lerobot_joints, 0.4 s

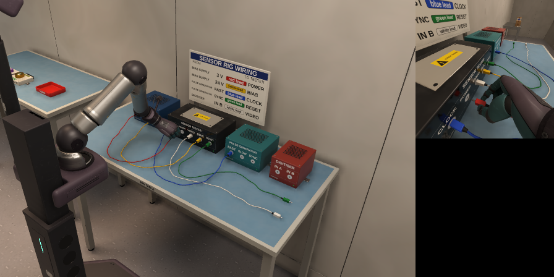R joints 15 55 33 101 76 -60 2, 631 -31 58, 55 4 -83, 7 -100 0, 3, tips 16 34 124, 16 58 125, 6 45 63, -10 43 56, -22 42 51. Torso joints 759. Base. Camera -628 -1135 1077, 69 49 -53, 60 -80 3
{"j1.pos": 15.4, "j2.pos": 54.5, "j3.pos": 32.6, "j4.pos": 100.8, "j5.pos": 75.6, "j6.pos": -59.8, "j7.pos": 1.9, "grip.pos": 3, "thumb_x.pos": 15.5, "thumb_y.pos": 33.7, "thumb_z.pos": 123.8, "index_x.pos": 16.2, "index_y.pos": 57.8, "index_z.pos": 125.4, "middle_x.pos": 6.5, "middle_y.pos": 44.9, "middle_z.pos": 63.4, "ring_x.pos": -9.8, "ring_y.pos": 43.2, "ring_z.pos": 56.0, "little_x.pos": -22.1, "little_y.pos": 41.7, "little_z.pos": 51.0, "t1.pos": 759.0, "forward.pos": 0.0, "left.pos": 0.0, "turn_left.pos": 0.0}

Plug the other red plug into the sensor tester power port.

{"j1.pos": 14.6, "j2.pos": 55.9, "j3.pos": 32.8, "j4.pos": 97.0, "j5.pos": 78.6, "j6.pos": -60.9, "j7.pos": -0.6, "grip.pos": 0, "thumb_x.pos": 16.9, "thumb_y.pos": 39.6, "thumb_z.pos": 122.7, "index_x.pos": 17.1, "index_y.pos": 51.2, "index_z.pos": 123.4, "middle_x.pos": 6.4, "middle_y.pos": 44.9, "middle_z.pos": 63.3, "ring_x.pos": -9.9, "ring_y.pos": 43.3, "ring_z.pos": 55.9, "little_x.pos": -21.9, "little_y.pos": 41.7, "little_z.pos": 50.9, "t1.pos": 759.0, "forward.pos": 0.0, "left.pos": -0.1, "turn_left.pos": 0.0}
